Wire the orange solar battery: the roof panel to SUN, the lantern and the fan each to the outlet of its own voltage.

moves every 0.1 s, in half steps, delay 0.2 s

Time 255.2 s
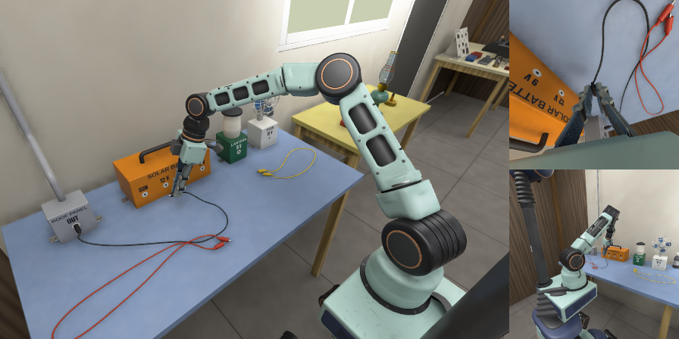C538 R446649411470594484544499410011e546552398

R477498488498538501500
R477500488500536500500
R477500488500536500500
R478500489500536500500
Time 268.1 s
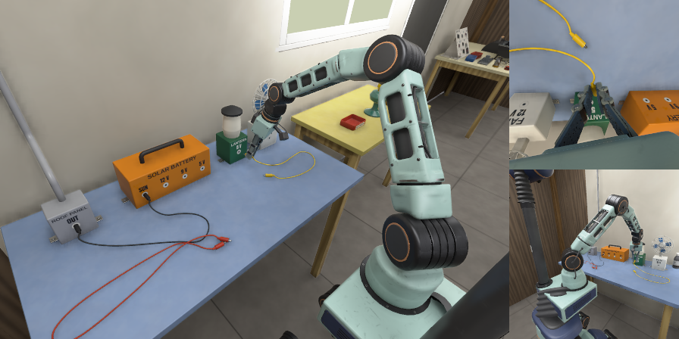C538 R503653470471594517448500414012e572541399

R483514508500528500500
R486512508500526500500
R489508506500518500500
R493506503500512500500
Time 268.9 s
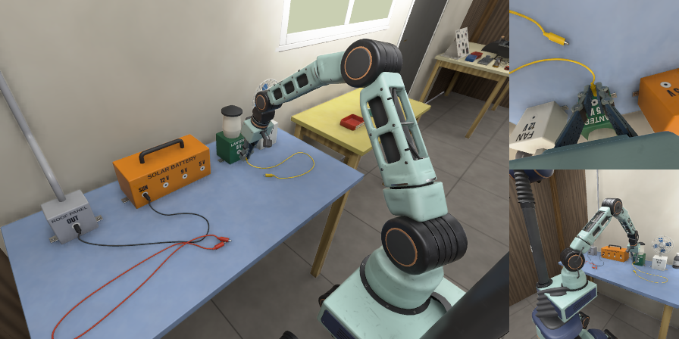C538 R498657472477594526426500433012e560542396

R500500510
R499502521
R496502527
R490500526
R488500523
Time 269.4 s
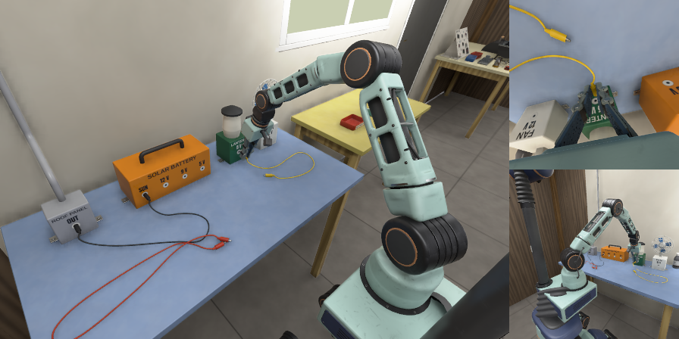C538 R498657474477594525426500433012e560544397

R485500520501500502500
R481498521504500502500
R474496528505500503500
R469494532
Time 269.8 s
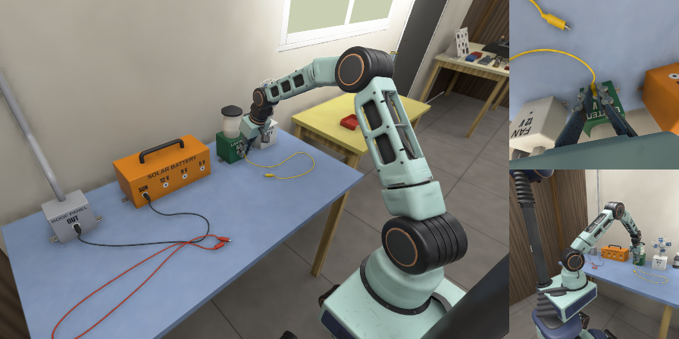C538 R496657479478594525426500433012e559547400

R466494538509500508500
hold
R471494531
hold
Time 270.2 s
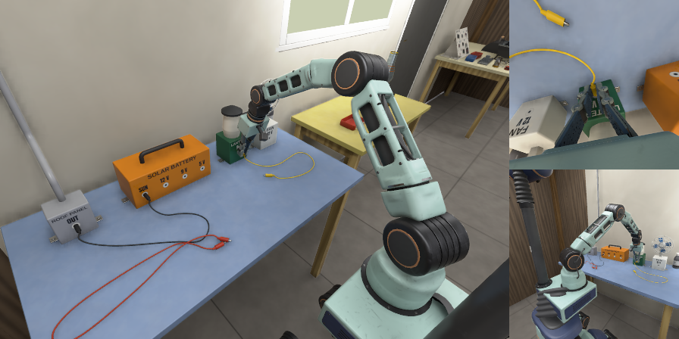C538 R495657480479595523426500433012e557550402

hold
R474494528
R479494522509500508500
R486496514508500507500
R495498507
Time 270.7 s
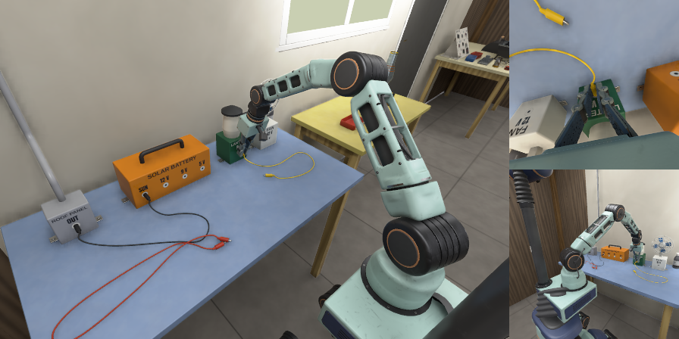C538 R495657480479595523426500433011e557550402

R498500501507500505500
R502500499
R503500497501500502500
R503500497500500500520
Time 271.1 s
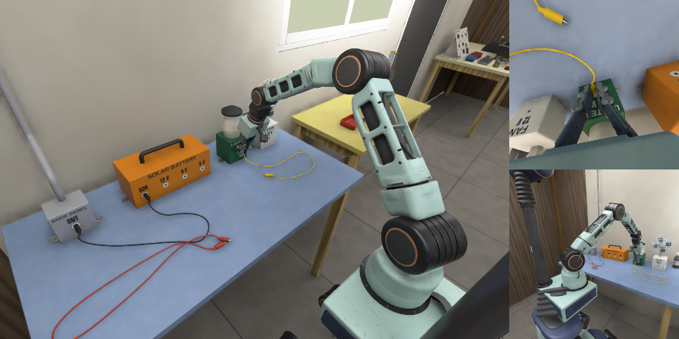C538 R495657480478594525426500433012e558548401

hold
hold
R500498500
hold
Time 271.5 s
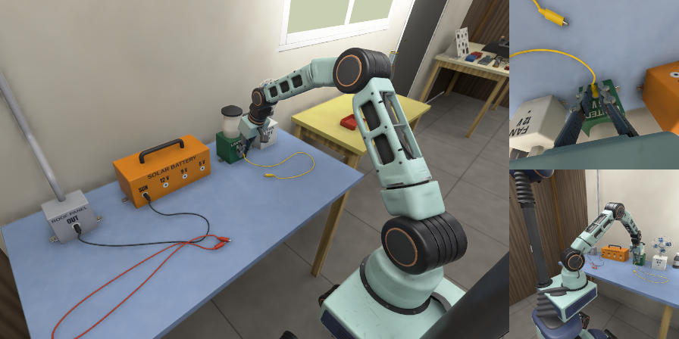C538 R496658479477594525426500433023e558548401

hold
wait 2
R503492497
R507482492
R514466486500494500500
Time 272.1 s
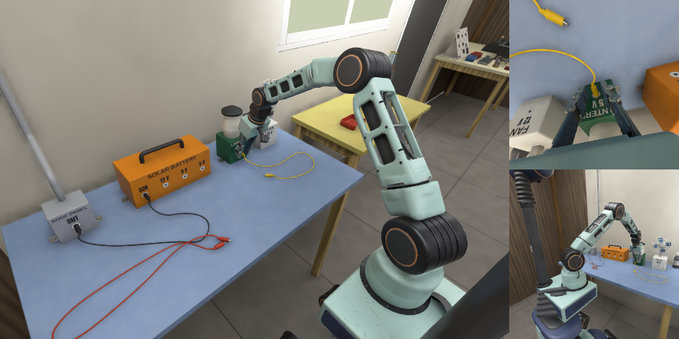C538 R496657479477594525426500433032e558548400

R522460480500488500500
R532468477500478500500e552474491
R536484474500470500500
R538494477500466500500
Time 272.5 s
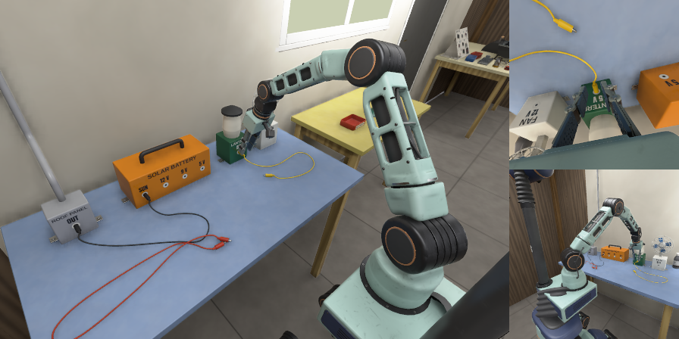C538 R499650476476594524430500428032e562543397

R535494477500464500500
R534496478497466500500
R534498478497466500500
R532500479500466500500
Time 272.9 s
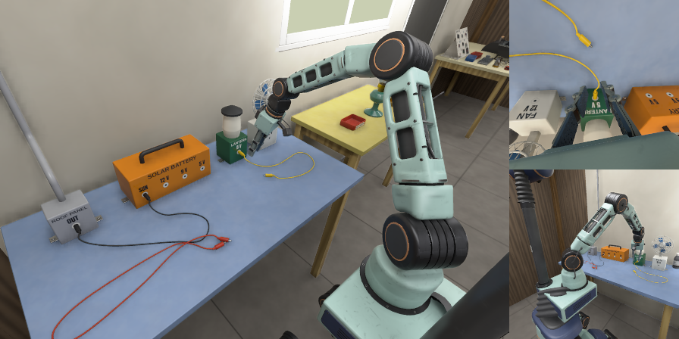C538 R507648471470594517451501413032e574539397

R532500482500464500500
R530502483499464498500
R528504487499466498500
R528506487500466500500
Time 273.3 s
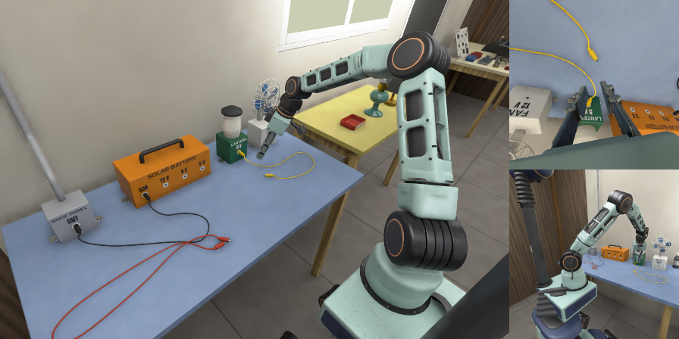C538 R515648466467594508476500403032e584540398

R528512487500468500500
R526530487500476500500
R520546489500486500500
R513542494
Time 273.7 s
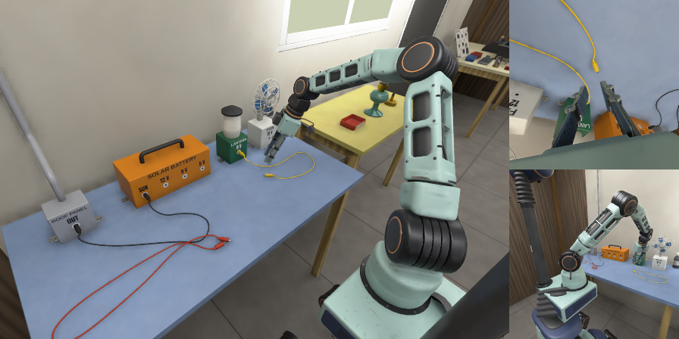C538 R521650464466594500500500400032e591542400

R509526498
R503512497
hold
R500500500
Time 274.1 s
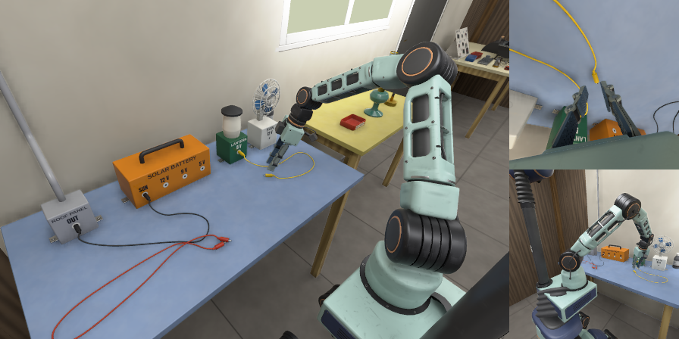C538 R523657462466594499504500400032e594545403

R500500500
R500502500
R500510497499498498500
R502520493
R502532493498498501500
R505538493
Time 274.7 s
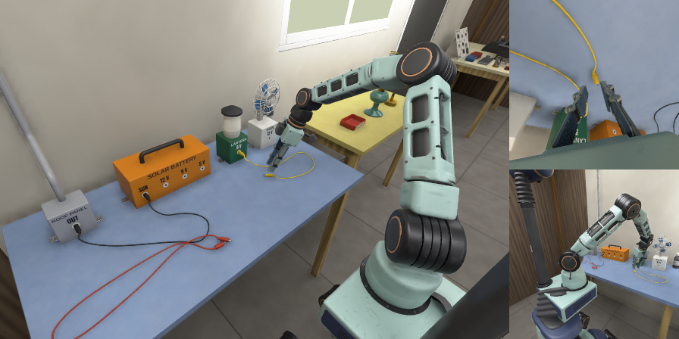C538 R523658462466594498505500400032e594546404

R503536497500500500500
R500524500
R499512498
hold
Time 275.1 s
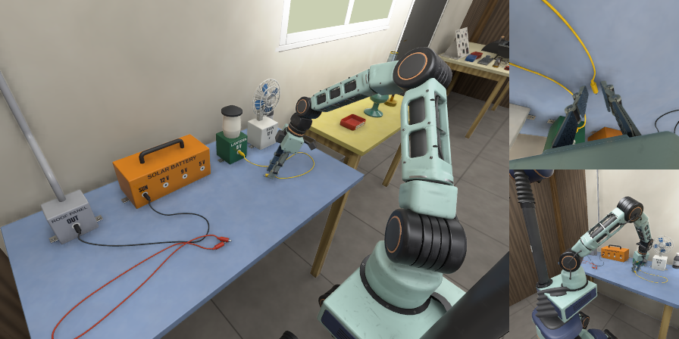C538 R524666460466594497506499400032e594549406

hold
R500504500500500500468
hold
hold
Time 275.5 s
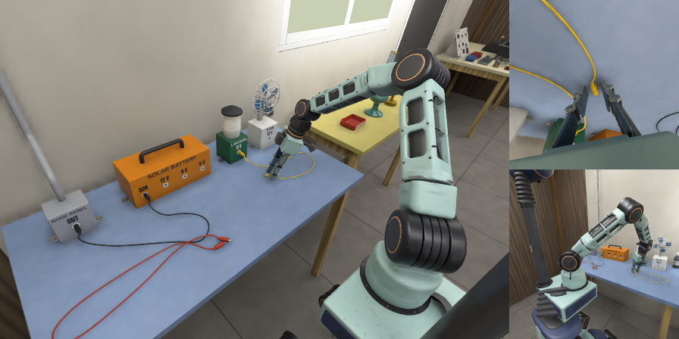C538 R524667460466594497506499400032e594550407

R501502502
hold
hold
hold
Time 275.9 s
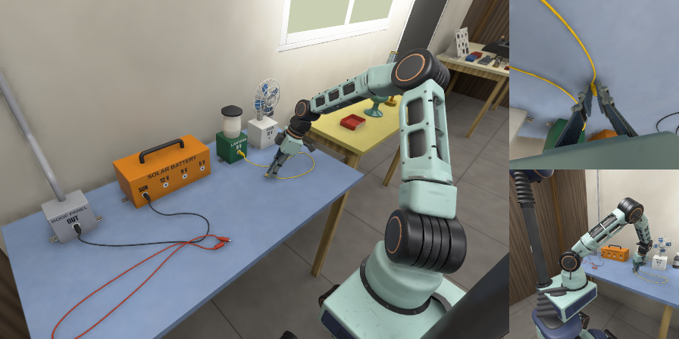C538 R524667460466594497506499400012e594550407

hold
R503490500
R506476501
R510456500
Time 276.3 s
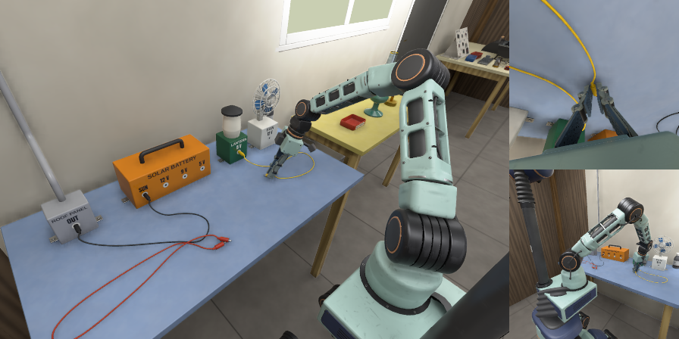C538 R524667460466594497506499400011e594550407

R509438498
R494430489499508498500
R471434480499518498500
R440462466500526500500
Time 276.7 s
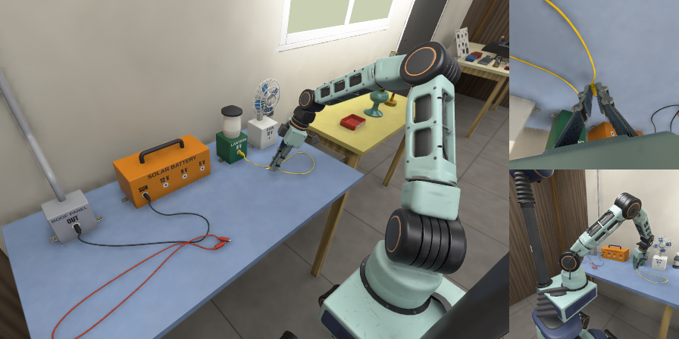C538 R526656460466594498505500400011e595545403

R419488460500532500500
R410500455500536500500
R410500455500536500500
R411500456500536500500
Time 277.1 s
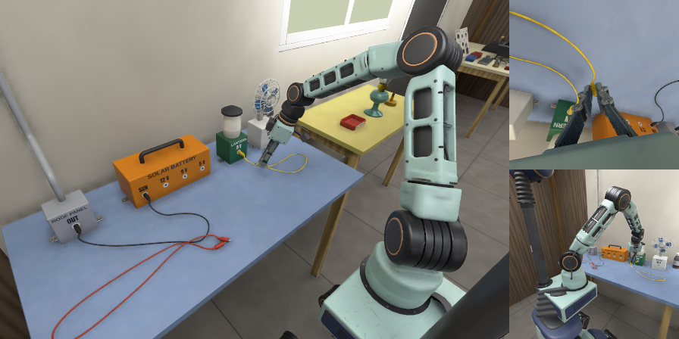C538 R512650453467594505483499401011e587536394

R411500459498536501500
R412502463500536503500
R414508469501536502500
R419514483500534500500
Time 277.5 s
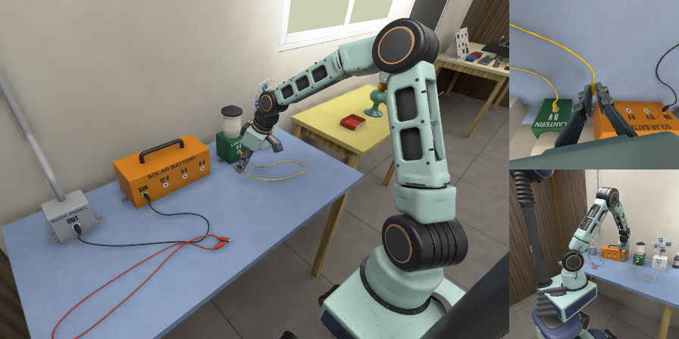C538 R492650443469594514457499410011e570532387

R421518491500532500500
R427524502500528500500
R435524509501526502500
R456520509501518502500
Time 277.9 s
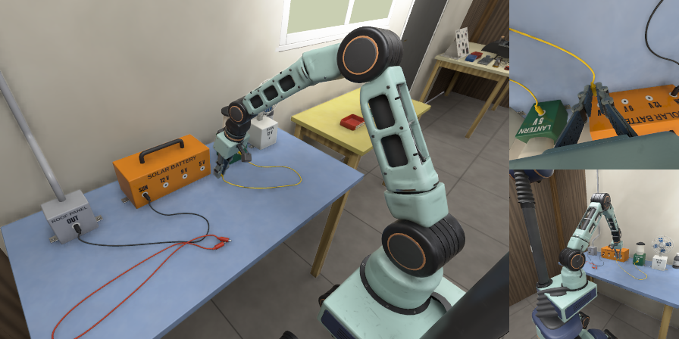C538 R475653440474594521436500423011e552534382

R474512506501512502500
R488504504
hold
hold
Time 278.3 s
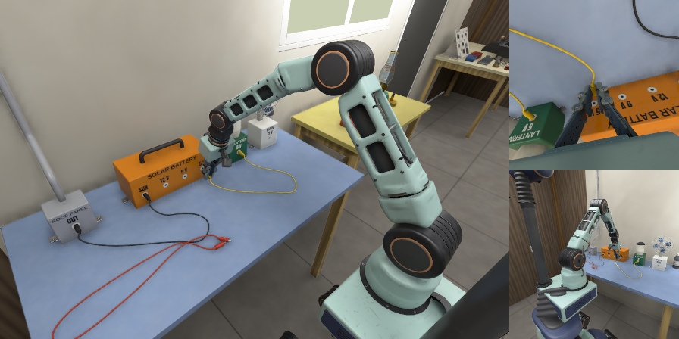C538 R466657442477594525427500432011e541540381

hold
R500500510
R499500521
R495502529
R491500530
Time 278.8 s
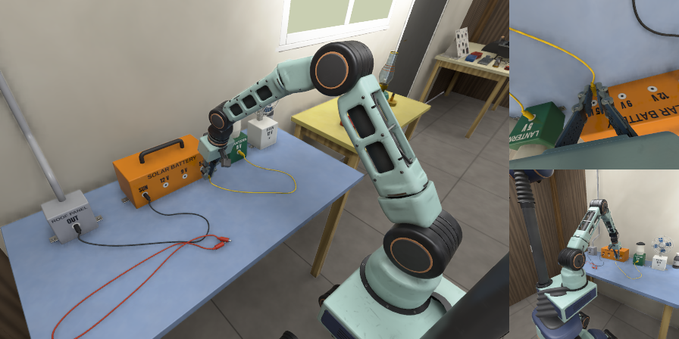C538 R466657443477594525427500432011e540541382

R487500526
R485498520501500502500
R482498519503502503500
R474496526
